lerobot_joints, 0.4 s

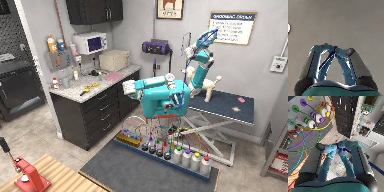R joints 120 41 -66 109 72 -91 112, 445 -1 1309, 81 16 -56, 58 -34 74, 10, tips 0 -6 120, 15 0 122, 0 17 122, -8 0 123. L joints 160 40 -114 66 -153 68 -161, 462 146 1780, 64 30 71, -14 95 -28, 5, tips 0 5 122, 15 0 122, 0 -14 122, -5 0 122. Torso joints 468. Base. Camera 1381 -332 1923, -87 9 -48, 11 99 -1
{"right_j1.pos": 120.4, "right_j2.pos": 40.7, "right_j3.pos": -65.8, "right_j4.pos": 109.5, "right_j5.pos": 71.6, "right_j6.pos": -90.6, "right_j7.pos": 112.5, "right_grip.pos": 8, "right_thumb_x.pos": 0.0, "right_thumb_y.pos": -6.4, "right_thumb_z.pos": 120.4, "right_index_x.pos": 15.0, "right_index_y.pos": 0.0, "right_index_z.pos": 122.2, "right_middle_x.pos": 0.0, "right_middle_y.pos": 16.7, "right_middle_z.pos": 122.2, "right_ring_x.pos": -7.6, "right_ring_y.pos": 0.0, "right_ring_z.pos": 123.5, "left_j1.pos": 159.9, "left_j2.pos": 39.9, "left_j3.pos": -113.9, "left_j4.pos": 65.8, "left_j5.pos": -153.1, "left_j6.pos": 67.6, "left_j7.pos": -161.1, "left_grip.pos": 4, "left_thumb_x.pos": 0.0, "left_thumb_y.pos": 4.9, "left_thumb_z.pos": 121.7, "left_index_x.pos": 14.8, "left_index_y.pos": 0.0, "left_index_z.pos": 121.5, "left_middle_x.pos": 0.0, "left_middle_y.pos": -13.8, "left_middle_z.pos": 121.5, "left_ring_x.pos": -4.9, "left_ring_y.pos": 0.0, "left_ring_z.pos": 121.7, "t1.pos": 468.2, "forward.pos": 0.0, "left.pos": 0.0, "turn_left.pos": 0.0}

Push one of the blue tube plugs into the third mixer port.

{"right_j1.pos": 119.2, "right_j2.pos": 31.1, "right_j3.pos": -65.1, "right_j4.pos": 99.2, "right_j5.pos": 74.7, "right_j6.pos": -91.6, "right_j7.pos": 123.7, "right_grip.pos": 4, "right_thumb_x.pos": 0.0, "right_thumb_y.pos": -6.0, "right_thumb_z.pos": 120.2, "right_index_x.pos": 12.0, "right_index_y.pos": 0.0, "right_index_z.pos": 120.8, "right_middle_x.pos": 0.0, "right_middle_y.pos": 13.5, "right_middle_z.pos": 120.8, "right_ring_x.pos": -3.3, "right_ring_y.pos": 0.0, "right_ring_z.pos": 121.4, "left_j1.pos": 160.2, "left_j2.pos": 33.3, "left_j3.pos": -119.5, "left_j4.pos": 56.5, "left_j5.pos": -155.5, "left_j6.pos": 60.4, "left_j7.pos": -163.4, "left_grip.pos": 0, "left_thumb_x.pos": 0.0, "left_thumb_y.pos": -17.8, "left_thumb_z.pos": 103.4, "left_index_x.pos": -17.2, "left_index_y.pos": 2.0, "left_index_z.pos": 97.0, "left_middle_x.pos": 2.0, "left_middle_y.pos": 17.2, "left_middle_z.pos": 98.5, "left_ring_x.pos": 26.0, "left_ring_y.pos": 0.0, "left_ring_z.pos": 92.8, "t1.pos": 468.3, "forward.pos": -0.2, "left.pos": 0.0, "turn_left.pos": 0.0}
